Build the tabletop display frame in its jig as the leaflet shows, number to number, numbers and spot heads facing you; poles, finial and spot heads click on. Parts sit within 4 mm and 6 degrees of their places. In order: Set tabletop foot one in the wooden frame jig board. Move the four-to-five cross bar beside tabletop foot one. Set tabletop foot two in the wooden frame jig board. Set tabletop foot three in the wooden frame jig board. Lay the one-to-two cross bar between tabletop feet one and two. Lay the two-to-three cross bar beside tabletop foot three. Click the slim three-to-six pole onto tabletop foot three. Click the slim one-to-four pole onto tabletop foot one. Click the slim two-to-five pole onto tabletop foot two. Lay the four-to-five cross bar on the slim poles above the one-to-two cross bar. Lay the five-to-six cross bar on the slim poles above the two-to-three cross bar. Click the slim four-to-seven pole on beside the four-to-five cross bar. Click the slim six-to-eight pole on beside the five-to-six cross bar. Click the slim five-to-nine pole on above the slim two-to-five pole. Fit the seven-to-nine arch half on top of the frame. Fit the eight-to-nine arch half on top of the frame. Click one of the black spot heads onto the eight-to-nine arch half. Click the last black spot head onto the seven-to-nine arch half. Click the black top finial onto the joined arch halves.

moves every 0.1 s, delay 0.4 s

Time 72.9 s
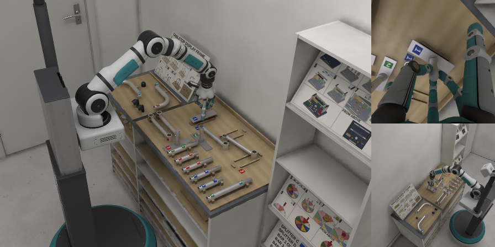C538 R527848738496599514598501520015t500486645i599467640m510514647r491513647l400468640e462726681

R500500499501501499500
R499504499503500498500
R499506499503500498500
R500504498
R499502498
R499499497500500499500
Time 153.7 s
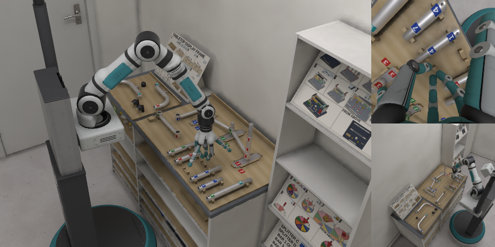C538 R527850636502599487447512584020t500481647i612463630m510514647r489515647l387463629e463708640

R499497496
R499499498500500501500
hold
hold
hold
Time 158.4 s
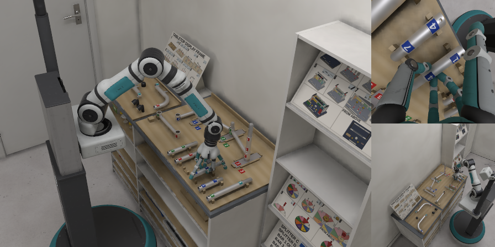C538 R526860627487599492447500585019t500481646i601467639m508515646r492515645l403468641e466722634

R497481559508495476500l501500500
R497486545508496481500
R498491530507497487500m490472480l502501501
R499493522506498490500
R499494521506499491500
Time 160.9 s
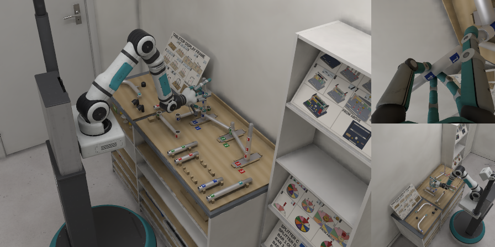C538 R524828740572515568431500573019t500481646i595469643m509514646r491514645l411471645e452723677

hold
R500499498
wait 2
Rt500533475m495471482
Rr504475485
R500500498499499501500
R501501498496497502500
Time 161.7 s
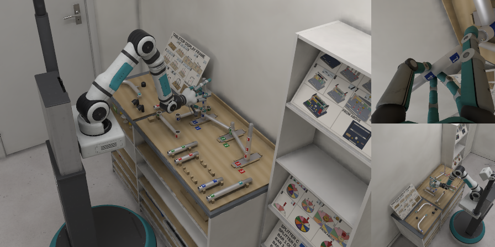C538 R524828740572515568431500573019t500481646i595469643m509514646r491514645l411471645e452723677

R501503498495495503500
R501504498
R500504499499499501500m496471483r503475485
R499504500
R499504499
R500505498
R500505498
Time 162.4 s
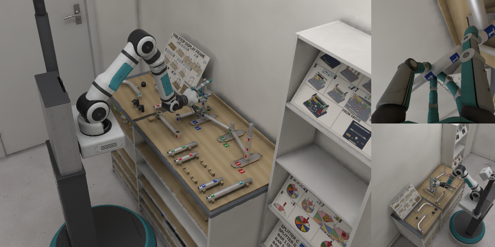C538 R525830740568521571428501569019t500481646i595469643m509514646r491514645l411471645e453722675

R500505499
R499504499m497471483r502475486
R499504499
R499505499
R500505499
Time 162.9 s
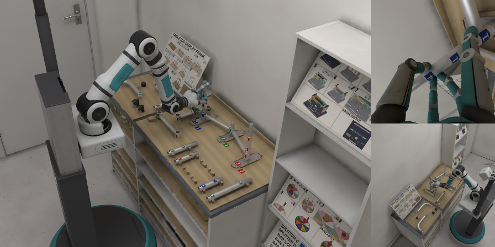C538 R525833740568522570428501569019t500481646i595469643m509514646r491514645l411471645e454724676

R500504498
R500504498
R499505499
R499505499
R500504499m498471484r501474486
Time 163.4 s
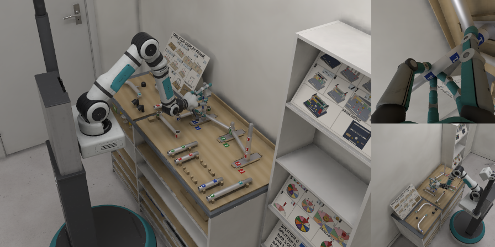C538 R525836740568521570428501569019t500481646i595469643m509514646r491514645l411471645e456726677

R500505498
R499507498
R499509498
R500499499500500500500
R500498499500500501500m501471484
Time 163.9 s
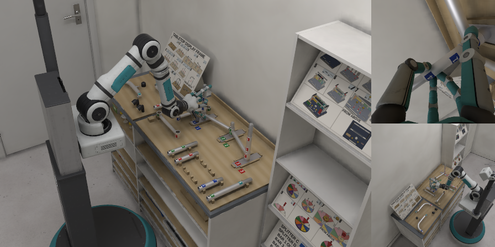C538 R525839740568521571428501569019t500480646i595469643m509514646r490514646l411471645e458729678

R500499499500500501500t500532477m483475479r517478481
hold
hold
Rm485474479r513476481
R499499499500500501500t500523485i503499498m489481486r510483488
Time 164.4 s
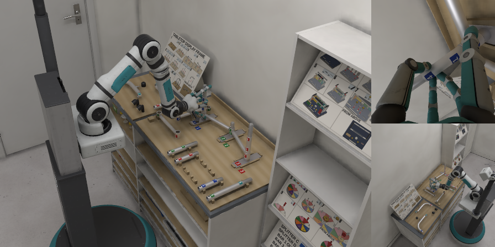C538 R525839740568520571428501569019t500480646i595469643m509514646r490514646l411471645e458729678

R498499498t500507497i501500499m497494497r503495497
R498499498500499501500t500499500i501500500m501500500r499500500
Rm501501500r499501500
Rt500500499i502499499
R497498497t500500499m501501500r499500500
R495497494t500498499i503499498m504503500r497503500l496499498
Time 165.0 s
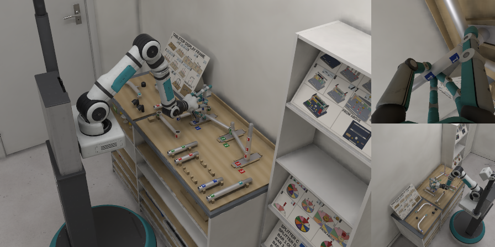C538 R525839740567522571428501569020t500480646i594470644m507515646r491515646l411471645e457728678

R491495490t500493499i508498495m507507500r494506500l489496493
R487495484499501501500t500489500i513496491m509509500r493509500l486495491
R482496475495502505500t500488501i510497492m509510501r492510501l485495490
R480497468490503509500t500489501i506498495m509510501r492510501l486495490
R482499462484504513500t500494500i508497493m506507500
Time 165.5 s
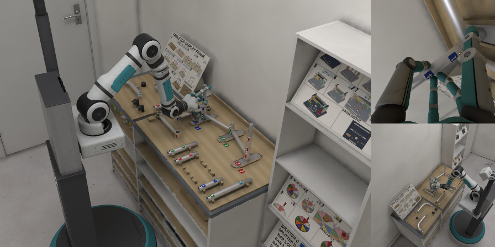C538 R523839739567522571427501568026t500477646i596469643m509517646r489517646l409471645e457727677

R484503460480505516500t500498500l494498495
R487505462478505518500i506498495
R489506464478505519500l499500499
R491506465480505519500
R492505469482505518500
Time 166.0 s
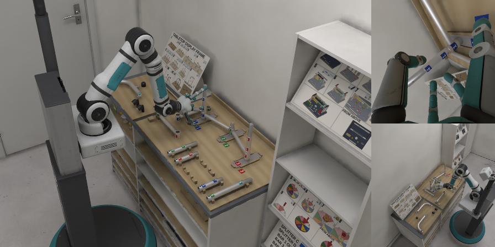C538 R515838725566540564430502571056t500462647i607465634m520529647r480529647l390464632e449716669

R494503478487504514500l498499498
R496501487492502509500
R498500491495501506500
R499500491496501505500l499500499
R499501490495502505500
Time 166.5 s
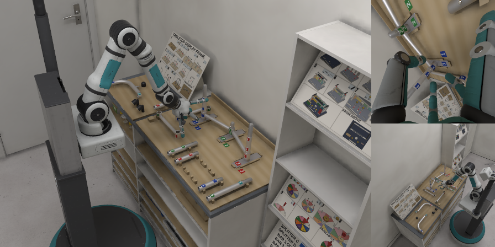C538 R509843706551578536435508575059t500462646i613463629m522531646r478531647l389464631e436704658

R498501491495502505500
R497500493496501506500l498500498
R497501491496501506500l498499498
R496503482493503512500
R494506471488505520500
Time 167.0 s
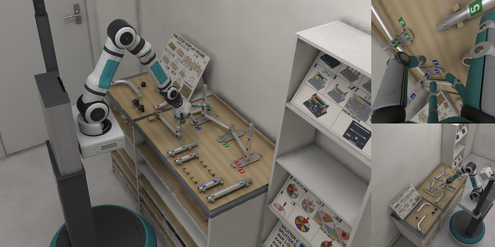C538 R507844699541588524436508577059t500462646i613463629m522531646r478531647l389464631e435703657

R492507465486506524500
R491509464486507525500
R492512467489507523500
R493514471491506520500
R494514480495504513500
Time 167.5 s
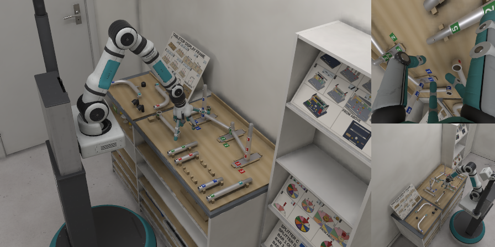C538 R505846692524597511439506579059t500462646i613463629m522531646r478531647l387463629e437703656

R495513490498502505500
R497509496
hold
hold
R500499499
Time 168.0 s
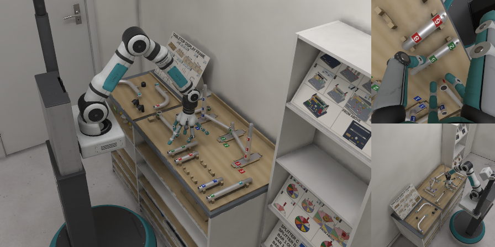C538 R500853676487599492446499584059t500462646i613463629m522531646r478531647l387463629e450711657

Rt500501500m500499500r501498500
R499508499t500504500m498496500r503496500
R498518498499500499500t500505500r503495500
R497522498t500505500m497496500r503495500
R497520498t500505500m497496500r503495500
R497515497t500505500m497496500r503495500
